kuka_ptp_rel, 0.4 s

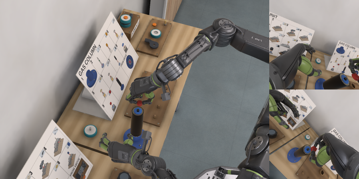R joints 96 -2 -90 77 65 -70 57, 523 155 253, 0 -2 -100, 89 45 0, 9, tips 18 30 107, 18 62 108, 7 45 62, -10 43 56, -22 41 51. L joints 32 83 -44 117 35 -24 118, 523 319 237, 49 -69 -53, -82 -57 -1, 73, tips 15 -3 124, 24 -91 125, 6 -91 125, -10 -40 66, -22 -39 59. Torso joints 411. Base. Camera 153 937 1427, 28 -56 -78, -87 -49 4

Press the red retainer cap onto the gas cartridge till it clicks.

R: PTP_REL {A1 -1.32, A2 -0.91, A3 -0.09, A4 -1.03, A5 -1.14, A6 0.56, A7 -0.04}
R: GRIP(0.0)
L: PTP_REL {A1 -0.50, A2 -0.14, A3 -0.02, A4 -0.17, A5 -0.96, A6 0.33, A7 0.67}
L: GRIP(73.2)
SET_torso({t1 3.1})
